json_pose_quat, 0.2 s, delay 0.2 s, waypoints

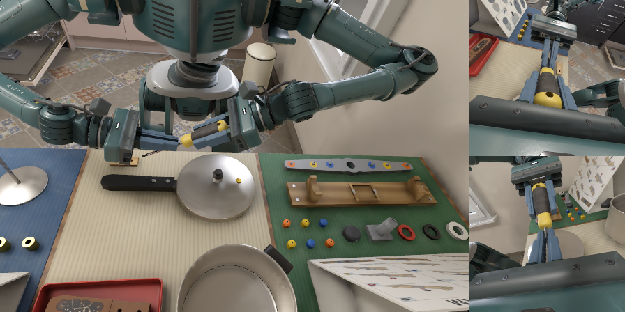R 334 -41 165, 0 98 -19, 100 0 0, 5. L 334 18 189, 0 -88 -48, -100 0 0, 31. Base. Camera 725 3 584, -64 16 -75, 8 99 13
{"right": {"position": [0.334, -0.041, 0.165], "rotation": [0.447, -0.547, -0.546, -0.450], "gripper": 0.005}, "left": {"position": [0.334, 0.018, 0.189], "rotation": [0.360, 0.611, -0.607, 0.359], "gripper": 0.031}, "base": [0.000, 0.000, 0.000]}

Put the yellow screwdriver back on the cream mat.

{"right": {"position": [0.335, -0.041, 0.165], "rotation": [0.447, -0.548, -0.546, -0.450], "gripper": 0.000}, "left": {"position": [0.333, 0.017, 0.189], "rotation": [0.360, 0.609, -0.609, 0.358], "gripper": 0.060}, "base": [-0.001, 0.000, 0.001]}
